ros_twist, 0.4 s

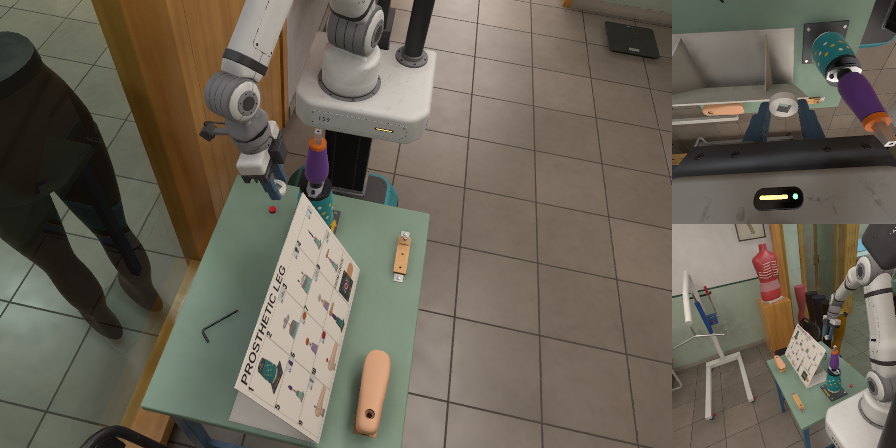R 517 -71 331, -2 29 -96, -100 -1 2, 34. Base. Camera 1109 108 1105, -56 -5 -82, -19 98 6

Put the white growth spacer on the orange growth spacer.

twist: {linear: {x: -0.226, y: 0.052, z: 0.125}, angular: {x: 0.16, y: -0.01, z: 0.73}}
gripper: {position: 0.000}
cmd_vel: {linear: {x: 0.000, y: 0.000}, angular: {z: 0.000}}
